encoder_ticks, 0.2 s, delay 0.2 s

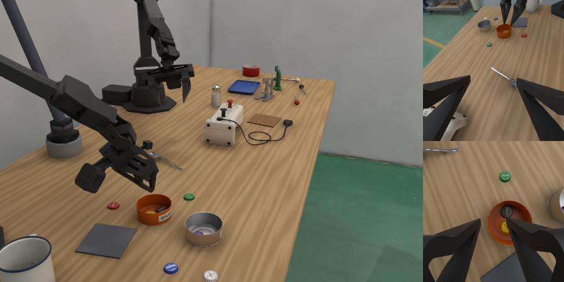R joints 35 3 122 21 36 137, 357 -209 867, 17 38 -91, 89 -45 -2, 36. L joints 53 -8 125 22 17 137, 300 110 959, 35 -65 -68, -93 -29 -20, 66. Camera 703 -908 1332, -24 88 -41, 96 28 2
2446,2081,3437,2290,2453,3606,36,2655,1957,3473,2297,2239,3610,66

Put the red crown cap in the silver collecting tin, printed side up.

2550,2064,3421,2106,2613,3790,36,2655,1957,3473,2297,2239,3610,66
